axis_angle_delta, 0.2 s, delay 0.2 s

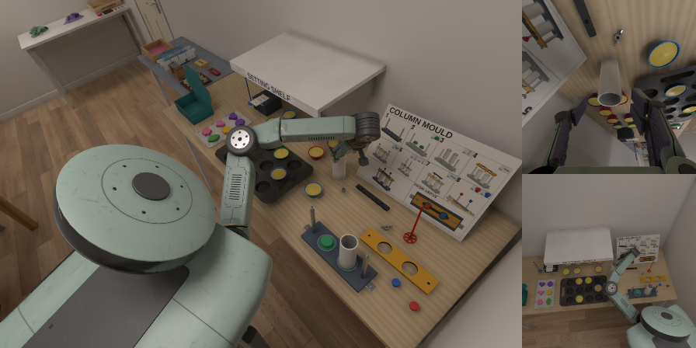R 782 -89 985, 33 38 -87, -75 66 0, 70. Base. Camera 51 -365 1764, 49 48 -73, 54 -82 -18

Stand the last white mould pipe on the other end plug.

position: 0.9 1.1 -2.2; rotation: -0.41 -0.84 -0.37 0.1
